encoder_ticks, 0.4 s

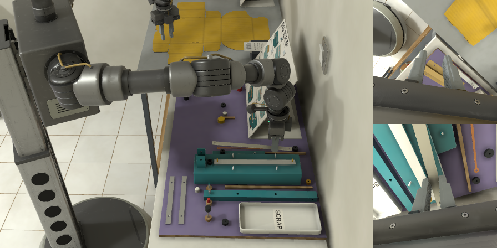R joints 99 29 -126 59 -65 22 -27, 643 -387 926, 1 0 -100, 49 87 0, 15. L joints -60 143 40 107 -55 14 70, 510 339 985, 0 0 -100, 99 11 0, 28. Torso joints 766. Base. Camera 60 -1338 1973, 22 73 -65, 94 -33 -6
3169,2374,609,2719,1308,2303,1736,15,1370,3671,2508,3268,1422,2210,2849,28,766,0,0,2048

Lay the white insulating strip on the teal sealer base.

3170,2381,605,2686,1300,2321,1626,11,1371,3671,2508,3269,1422,2211,2849,28,766,0,0,2048
